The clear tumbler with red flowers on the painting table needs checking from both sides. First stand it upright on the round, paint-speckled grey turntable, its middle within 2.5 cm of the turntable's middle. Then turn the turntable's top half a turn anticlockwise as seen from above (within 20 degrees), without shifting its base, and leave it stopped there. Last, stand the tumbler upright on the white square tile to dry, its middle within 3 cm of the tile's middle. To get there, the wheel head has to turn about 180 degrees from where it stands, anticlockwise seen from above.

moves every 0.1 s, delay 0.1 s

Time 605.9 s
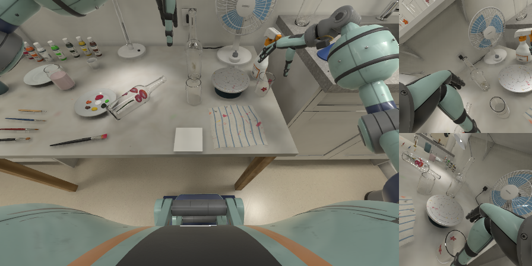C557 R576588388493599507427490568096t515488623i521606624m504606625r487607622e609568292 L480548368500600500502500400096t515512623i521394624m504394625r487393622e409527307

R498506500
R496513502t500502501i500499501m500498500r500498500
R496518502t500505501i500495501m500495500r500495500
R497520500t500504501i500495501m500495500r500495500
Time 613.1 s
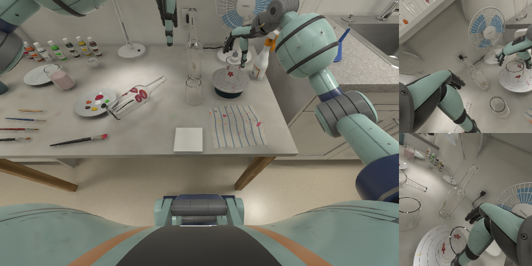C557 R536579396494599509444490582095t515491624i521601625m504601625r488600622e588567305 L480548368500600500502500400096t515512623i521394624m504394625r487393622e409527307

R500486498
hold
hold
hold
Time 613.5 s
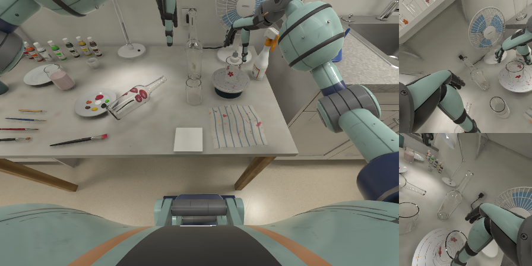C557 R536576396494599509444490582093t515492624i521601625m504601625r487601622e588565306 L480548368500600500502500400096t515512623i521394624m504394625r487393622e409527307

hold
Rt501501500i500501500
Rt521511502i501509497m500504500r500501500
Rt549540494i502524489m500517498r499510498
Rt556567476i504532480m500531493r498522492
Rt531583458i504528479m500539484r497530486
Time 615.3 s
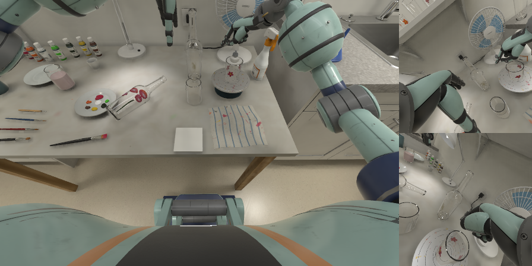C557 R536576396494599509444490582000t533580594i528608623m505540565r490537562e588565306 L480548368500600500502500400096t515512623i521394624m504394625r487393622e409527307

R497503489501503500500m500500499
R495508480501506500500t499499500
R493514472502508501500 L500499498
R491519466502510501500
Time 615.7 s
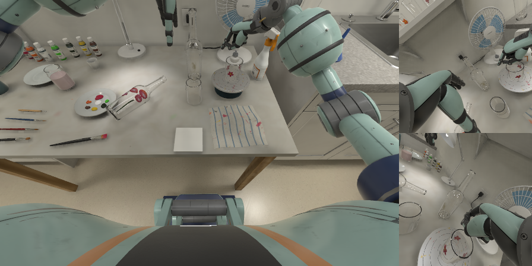C557 R534579390495599510449488585000t533578594i528607624m505540564r490538559e591572301 L480548368500600500502500400096t515512623i521394624m504394625r487393622e409527307

R490523463502512500500
R488527464502513500500
R489534472502513501500
R491538482502512501500
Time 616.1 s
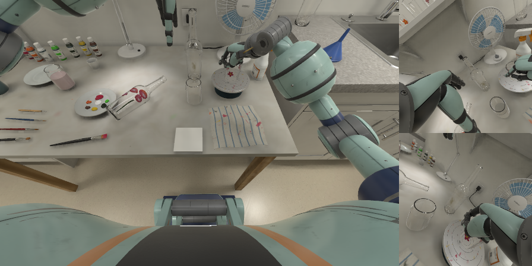C557 R529591375496599515466484593000t532578594i528607624m505540564r490538559e594584292 L480548368500600500502500400096t515512623i521394624m504394625r487393622e409527307

R494536492502508500500
R497530498501505499500
R499521500
R499513499500500500500
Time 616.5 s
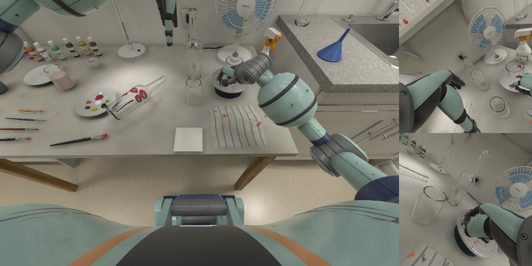C557 R527606373498598518477483596000t532578594i528606624m505540564r490538559e592591287 L480548368500600500502500400096t515512623i521394624m504394625r487393622e409527307

R500506499 L500499498
hold
Ri501503498
Ri501503498
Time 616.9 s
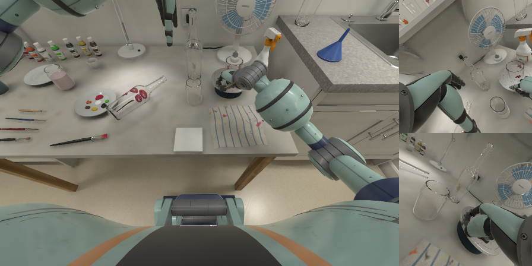C557 R527608373498598518477482596000t532578594i529607624m505540564r490538559e592592287 L479548368500600500502500400096t515512623i521394624m504394625r487393622e409527307

R500499498i500504497
R502500495i500504497
R505501493i500505496
R508500490i501504496
R511500488500499500500i501504495
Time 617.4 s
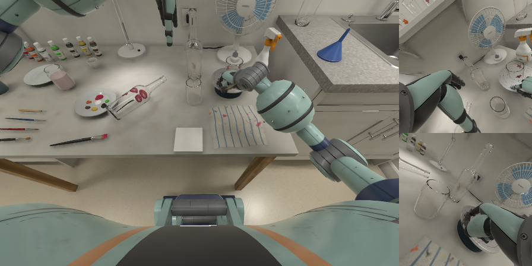C557 R529608371498598518477482596000t532578594i529610622m505540564r490538559e594593285 L479548368500600500502500400096t515512623i521394624m504394625r487393622e409527307

R514500486500498500500i500501499
R518500486500498500500i500499501
R522500488500498500500
R526501490500498500500i500498501
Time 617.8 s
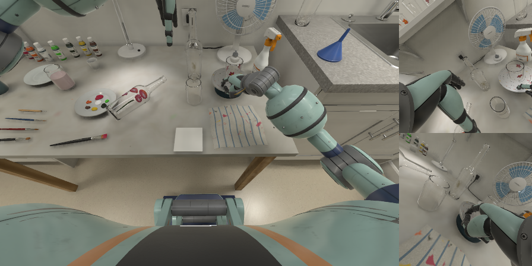C557 R536609365497598518474482595000t532578594i529611620m505540564r490538559e603592278 L479548368500600500502500400096t515512623i521394624m504394625r487393622e409527307

R529502494499498500500i500499501
R531501499499497500500
R532501505500497500500i499498501
R531501511500498500500
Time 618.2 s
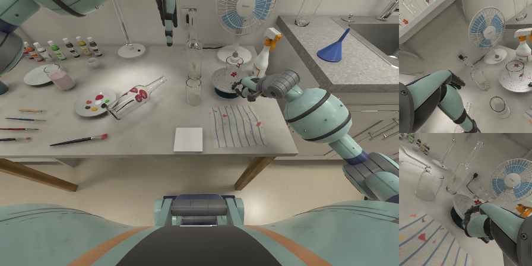C557 R547609364497598518471482594000t532578594i529611621m505540564r490538559e610590274 L479548368500600500502500400096t515512623i521394624m504394625r487393622e409527307

R528501517499498500500
R524501521499497500500
R520501524
R514501526500498500500i500498501
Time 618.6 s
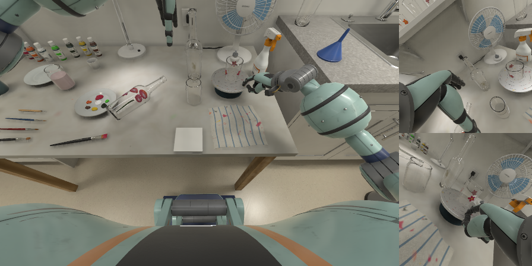C557 R561609373495598517467482593000t532578594i529611621m505540564r490538559e615584274 L479548368500600500502500400096t515512623i521394624m504394625r487393622e409527307

R508501527500497500500
R503501526
R499501523499498499500
R496501520i500497502
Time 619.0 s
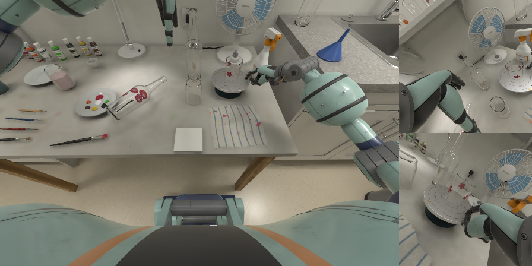C557 R564609385494598517464482591000t532578594i528611621m505540564r490538559e610582282 L479548368500600500502500400096t515512623i521394624m504394625r487393622e409527307

R494501517500499500500
R493501513500498500500
R494501509i500495501
R495501506i500495501
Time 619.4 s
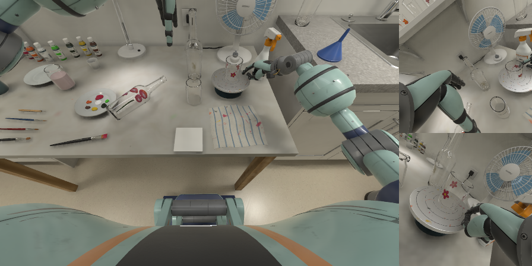C557 R561609393494598517461482590000t532578594i529611621m505540564r490538559e605581287 L479548368500600500502500400096t515512623i521394624m504394625r487393622e409527307

Ri500496501
hold
hold
hold
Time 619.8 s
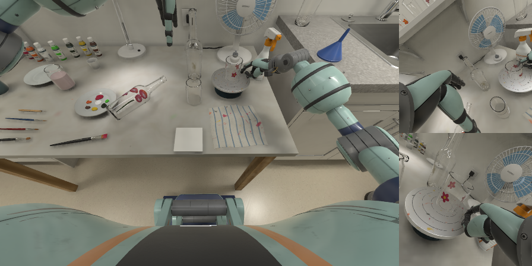C557 R561609394494598517461481590000t532578594i529610621m505540564r490538559e604581288 L479548368500600500502500400096t515512623i521394624m504394625r487393622e409527307

R499501499499499499500
R498501503499496499500
R497501507500493499500
R496502511501489498500
R495502514501485498500i500498501
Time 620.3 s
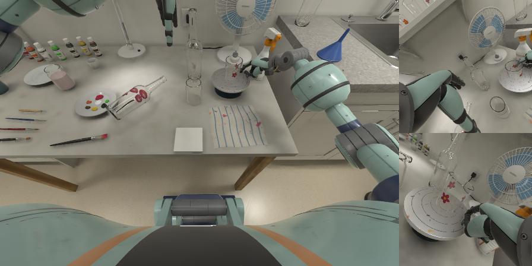C557 R560609397493598518454481587000t532578594i529610621m505540564r490538559e602579291 L479548368500600500502500400096t515512623i521394624m504394625r487393622e409527307

R493501514501484498500
R492501512501485498500i500497501
R492501509501488499500
R494500505500492499500
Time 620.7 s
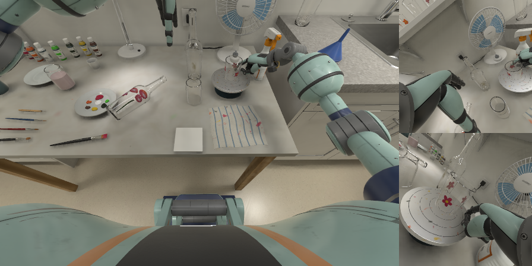C557 R557609403491598518437480575000t532578594i529610621m505540564r490538559e596575297 L479548368500600500502500400096t515512623i521394624m504394625r487393622e409527307

R497500501500496499500i499497501
hold
R500501497
hold
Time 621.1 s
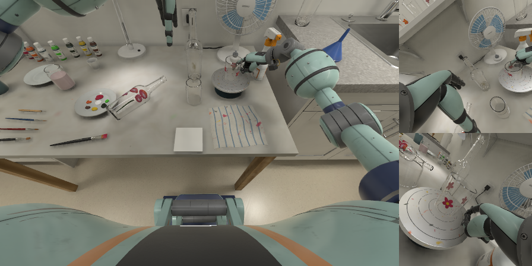C557 R556609405490598518431480569000t532578594i529609621m505540564r490538559e593573300 L479548368500600500502500400096t515512623i521394624m504394625r487393622e409527307

hold
R500499497i499498501
R500498497
R500497498
R500496498
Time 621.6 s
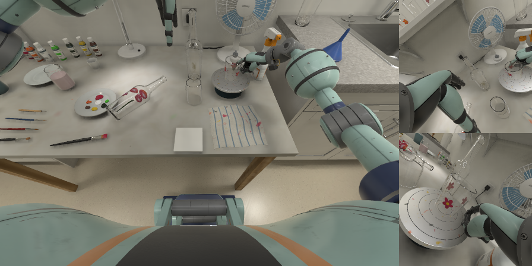C557 R556609405490598518431480569000t532578594i528609622m505540564r490538559e593573300 L479548368500600500502500400096t515512623i521394624m504394625r487393622e409527307

R499494497
R499489498i500501500
R500478499498501499500i501502499
R499466500497502498500
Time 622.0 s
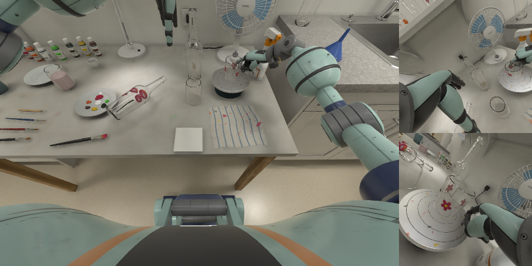C557 R556606405490598517431481570000t532578594i528608622m505540564r490538559e593571301 L479548368500600500502500400096t515512623i521394624m504394625r487393622e409527307

R496457499496503497500
R492453497494504497500
R486454493494505497500
R479459489494505497500
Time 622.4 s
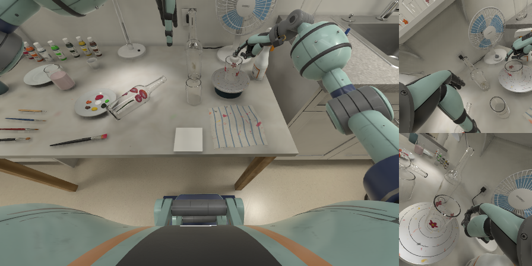C557 R553587405495599510434489575000t532578594i529610621m505540564r490538559e591560306 L479548368500600500502500400096t515512623i521394624m504394625r487393622e409527307

R471470483494504497500
R466482480494504498500
R470493482495503498500
R479498487497502498500
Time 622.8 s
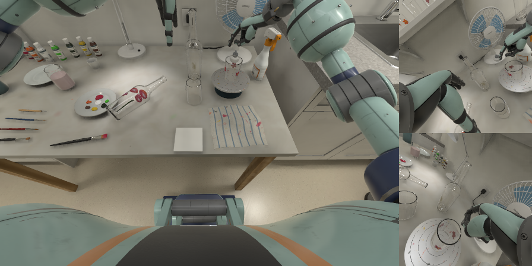C557 R542577399499600502439498579000t532578594i529610621m505540564r490538559e589557308 L479548368500600500502500400096t515512623i521394624m504394625r487393622e409527307

R489500492
hold
hold
hold
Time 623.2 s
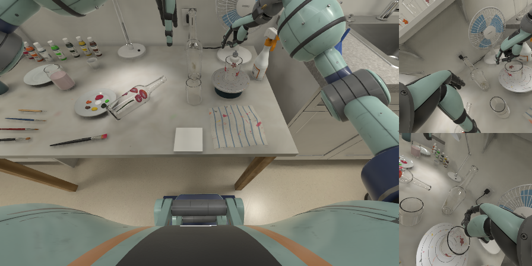C557 R537577396501600499440501580000t532578594i529610621m505540564r490538559e587557309 L479548368500600500502500400096t515512623i521394624m504394625r487393622e409527307

Rt500498503i499500500m500500501
Rt499483517i497499501m500499514r500498506
Rt493450531i495498502m499513543r499500531
Rt488424526i494496503m499547557r498525556
Rt486435511i495497502m499558542r498562553
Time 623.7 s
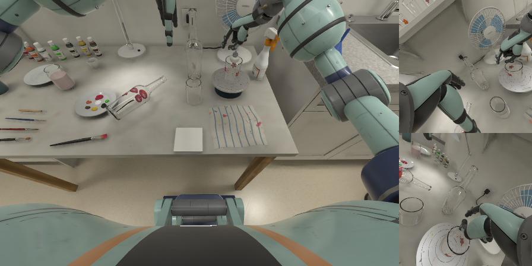C557 R537577396501600499440501580015t529546621i525609623m505544597r490534581e587557309 L479548368500600500502500400096t515512623i521394624m504394625r487393622e409527307

Rt489457497m500546516r498561528
Rm500524500
Rm500513499r500517498
Rt499497499r500510499
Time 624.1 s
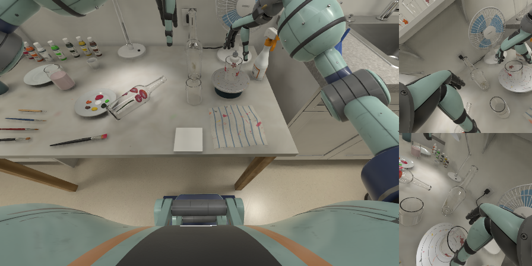C557 R537577396501600499440501580096t516489624i521605624m504601625r487598623e587557309 L479548368500600500502500400096t515512623i521394624m504394625r487393622e409527307

hold
R500502499t499505501i500497501m500495500r500497500
R498509500500500501500t500505501i500495501
R497516501t500504501i500497501m500499500
